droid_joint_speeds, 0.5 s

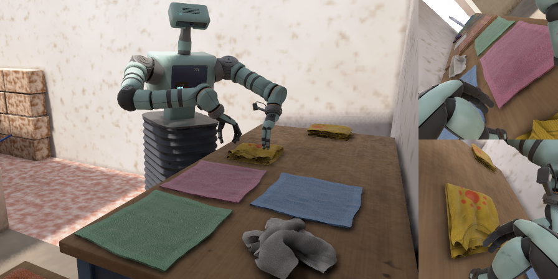R joints 68 41 -55 92 102 -71 1, 520 -31 886, -1 0 -100, 25 97 0, 37, tips 13 15 104, 18 64 105, 3 64 105. L joints 70 32 -46 70 84 -71 18, 639 63 887, 0 0 -100, -71 71 0, 37, tips 12 -15 105, 18 -64 106, 3 -64 105. Torso joints 220. Base. Camera 1597 -713 1214, -85 47 -25, 48 88 1

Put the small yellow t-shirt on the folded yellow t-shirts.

[0.00, 0.03, -0.11, 0.28, -0.64, 0.07, 1.04, 0.54, 0.000, 0.000, 0.000, 0.000, 0.000, 0.000, 0.000, 0.000, 0.000, -0.01, 0.00, 0.06, -0.09, 0.25, -0.06, -0.45, 0.55, 0.000, 0.000, 0.000, 0.000, 0.000, 0.000, 0.000, 0.000, 0.000, 0.000, 0.000, 0.000, 0.000]
